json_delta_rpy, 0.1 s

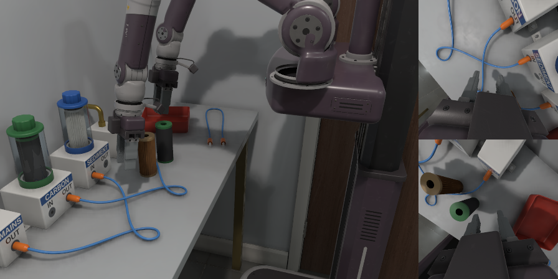R 488 -24 941, 9 20 -97, 73 -68 -7, 40. L 460 256 907, 6 19 -98, 75 -66 -8, 40. Base. Camera 13 1001 1382, 26 -86 -44, -95 -30 0

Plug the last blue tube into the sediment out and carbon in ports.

{"right": {"position": {"x": -13.4, "y": -8.2, "z": -2.6}, "rotation": {"roll": -0.1, "pitch": -0.3, "yaw": 7.8}}, "left": {"position": {"x": -15.8, "y": -15.1, "z": -6.1}, "rotation": {"roll": 1.6, "pitch": 0.3, "yaw": 2.1}}}
